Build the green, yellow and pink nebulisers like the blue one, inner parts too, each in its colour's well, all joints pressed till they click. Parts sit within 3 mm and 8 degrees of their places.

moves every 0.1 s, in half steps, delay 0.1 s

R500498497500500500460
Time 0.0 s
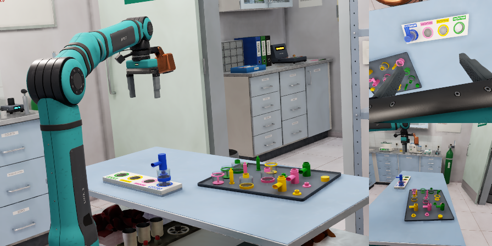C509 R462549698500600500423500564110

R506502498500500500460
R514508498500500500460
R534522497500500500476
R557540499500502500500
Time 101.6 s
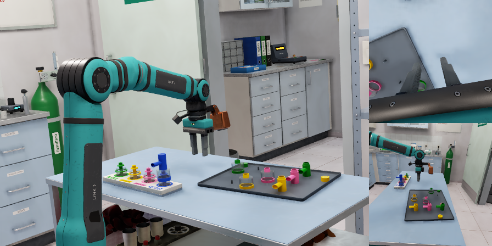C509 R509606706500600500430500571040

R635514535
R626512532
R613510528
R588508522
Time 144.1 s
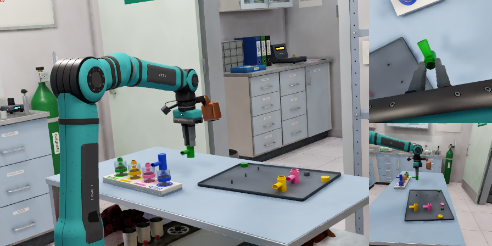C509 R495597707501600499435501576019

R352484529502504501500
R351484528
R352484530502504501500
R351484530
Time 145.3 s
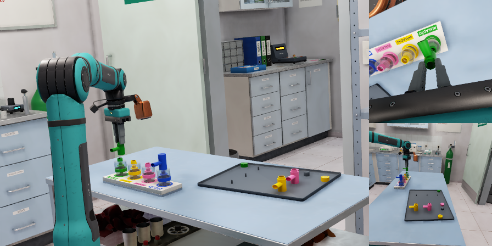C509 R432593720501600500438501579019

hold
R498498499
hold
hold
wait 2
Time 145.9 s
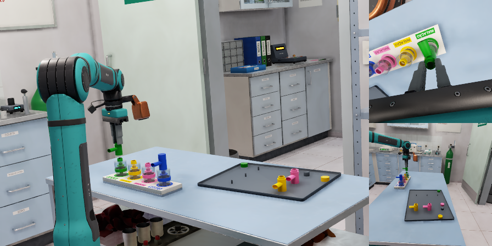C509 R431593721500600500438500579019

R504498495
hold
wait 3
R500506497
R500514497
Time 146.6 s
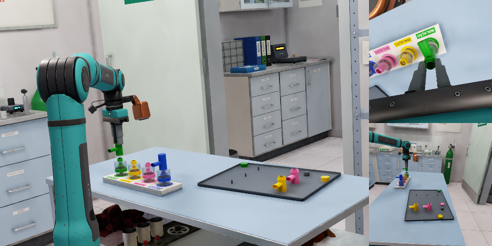C509 R431593721500600500438500579019

R500524497
R500528497
R500532497
R500532497
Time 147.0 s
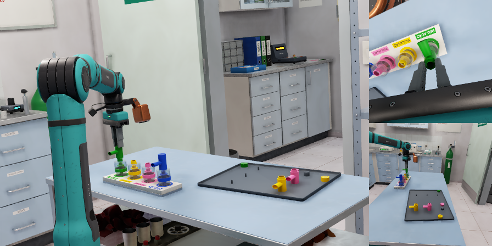C509 R431596720500600500438500579019

R500532497
R501534496
R501544498
R501546498
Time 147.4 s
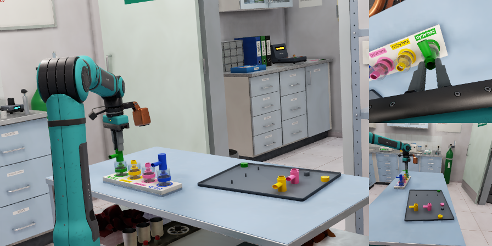C509 R431599720500600501438500579020

R501546498
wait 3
R500538500
R500530500
R500516500
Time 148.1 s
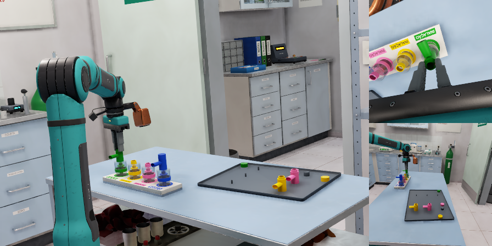C509 R431599720500600501438499579019

R501504498
R500494497
R500488497
hold
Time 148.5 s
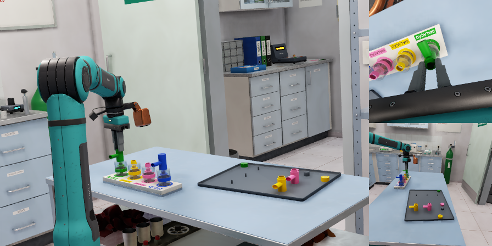C509 R432599721500600500438500579019

hold
hold
hold
hold
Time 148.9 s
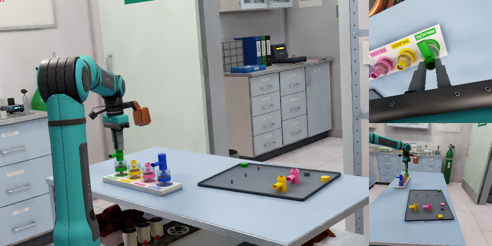C509 R431598720501600500438500579019

R500500497
R500504497
hold
R501502498500500500513
hold
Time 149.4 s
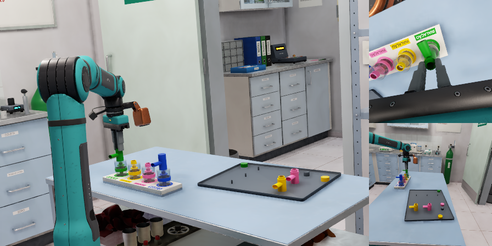C509 R431599720500600500438500579019

hold
R500498497
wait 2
R500486497
R504472495
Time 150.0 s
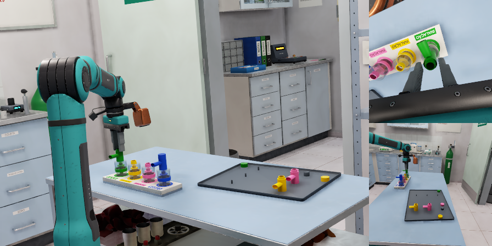C509 R431599720501600500438500579032

R520452488
R540440478
R571446461
R598458447500500500508
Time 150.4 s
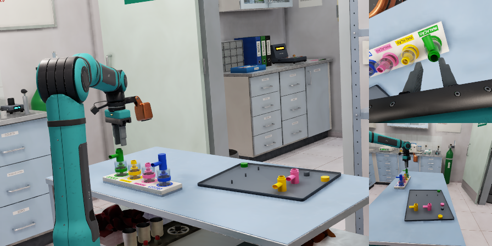C509 R435593719500600500438500579032

R618476437
R626492434
R628504430500498500500
R628510430
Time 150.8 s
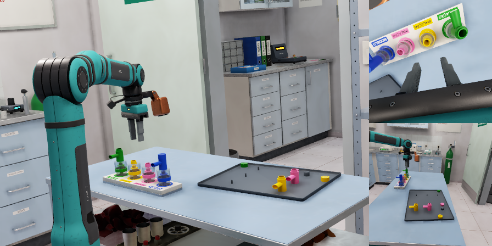C509 R453589710500600500438500579040

R630516429
R630518430
R630522430
R629522432
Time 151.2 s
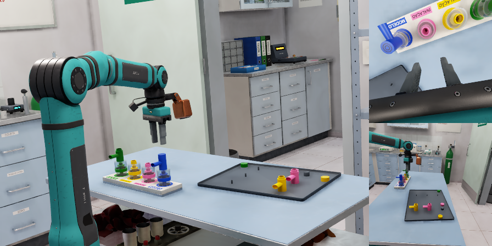C509 R473592699499600500438499578040

R629522432
R629522432498498499500
R629522432
R630524430
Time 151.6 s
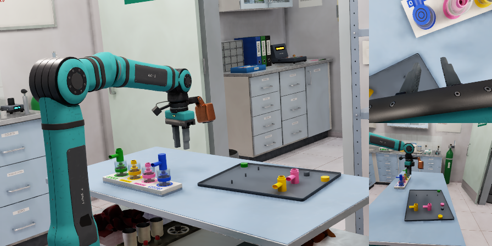C509 R493596689499600500437499578040

R631524431
R630524433
R630522433500498497500
R630522433
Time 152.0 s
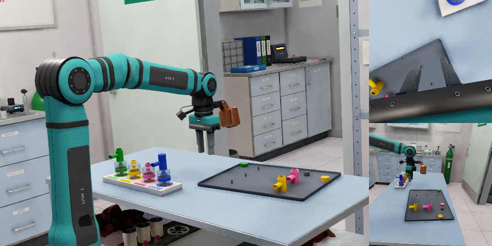C509 R514599678499600500437500578040

R630522433
R630524433
R628524432
R630524431
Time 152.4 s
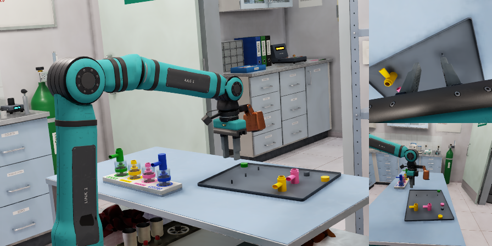C509 R534603668500600500436500577040

R630524431498498499500
R628522432
R622522437
R608518442
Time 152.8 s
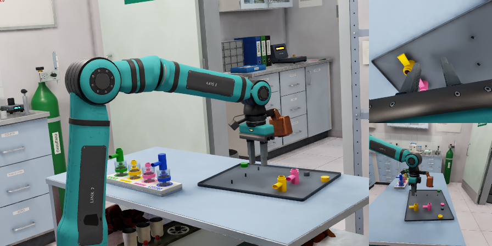C509 R555607657500600500436500577040

R584514456
R558510468
R533504483
hold
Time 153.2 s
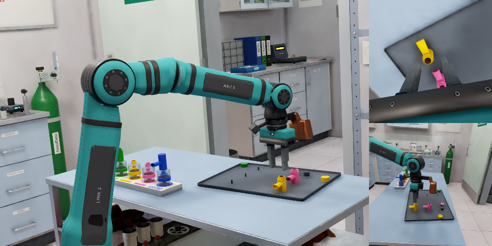C509 R568610650500600500436500577040

hold
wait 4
R494498500
hold
hold
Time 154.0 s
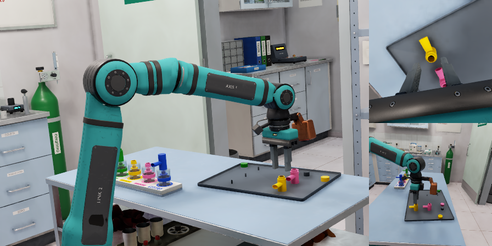C509 R570610650500600499436500577040

hold
R497496500
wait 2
R497504500
R497514500
R497524500
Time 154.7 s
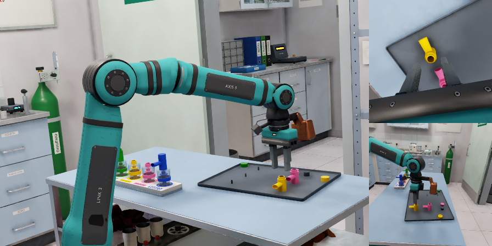C509 R569610650500600499436501577040

R497532500
R497530500
R497524500
R497514500
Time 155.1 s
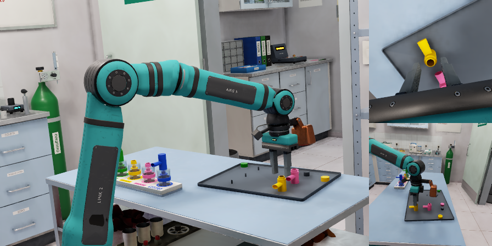C509 R569615650500600499436501577040

hold
hold
hold
hold
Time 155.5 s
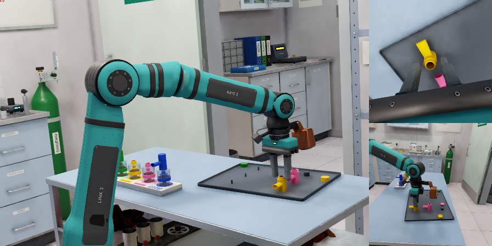C509 R569617650500600499436500577040

R498498499502500501474
hold
hold
hold
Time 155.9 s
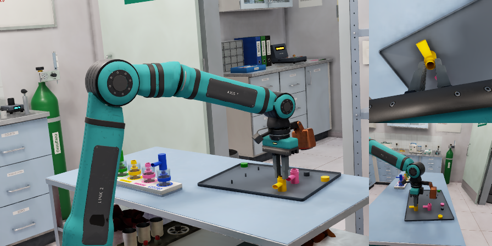C509 R569617650500600500436500577019

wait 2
R497484500
R496468502
R488452508
R475446518
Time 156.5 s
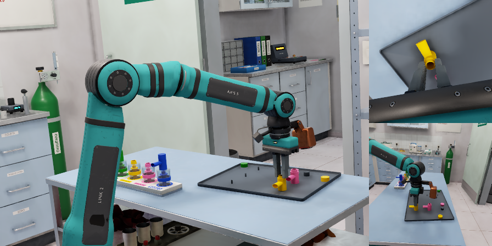C509 R569615650499600500436500577019

R448448540
R423452561500502500500
R399460577500504500500
R384466585
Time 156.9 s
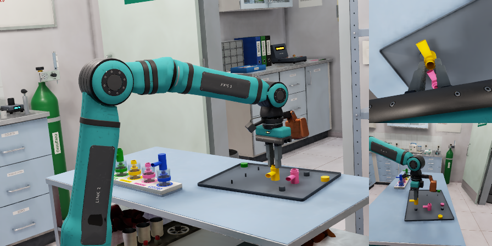C509 R563608655500600500436500577019

R376470587500504500500
R371476586500504500500
R368478584500504500500
R367480580502506501500
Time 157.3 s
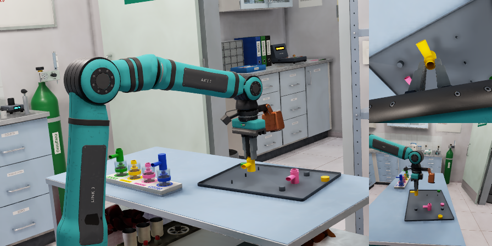C509 R545603669500600499438501578019

R364478576
R362480573502506501500
R358480570
R357480567502504501500
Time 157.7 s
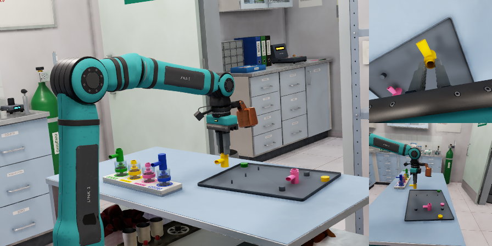C509 R524600681500600500440500580018

R356480562502504501500
R356480558502506501500
R352480553
R352482549500506500500
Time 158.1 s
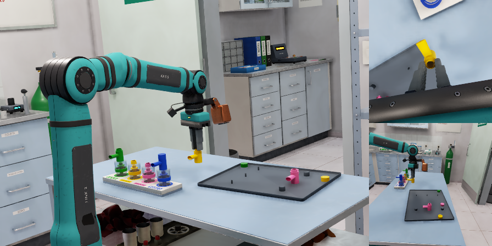C509 R501597692501600500442500581018

R350482546
R351482543501504503500
R349482540501504503500
R350484536501504503500
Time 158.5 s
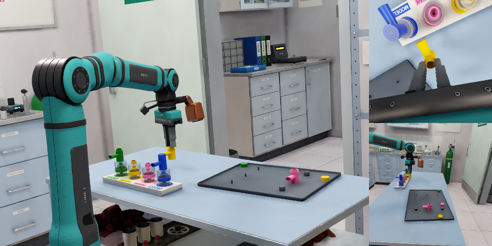C509 R478595699501600500444501583018

R355486530
R365490523502504501500
R394494516
R424498510
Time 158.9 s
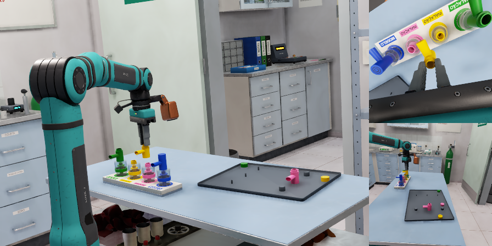C509 R455593705501600500445501584018

R456500505
hold
hold
hold
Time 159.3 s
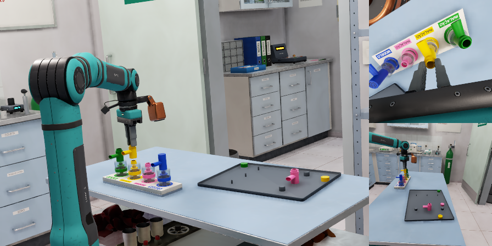C509 R445593707500600500446500584018

R499498497
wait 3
R502498497
R503498495
hold
hold
